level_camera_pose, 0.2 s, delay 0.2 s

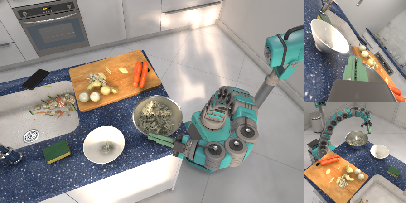R -4 696 371, -91 12 39, 24 -62 74, 2. Camera 1695, 0 79 61, 100 0 0
R499674343409512539524438574002

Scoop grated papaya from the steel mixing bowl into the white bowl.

R500677345409512540522432570000
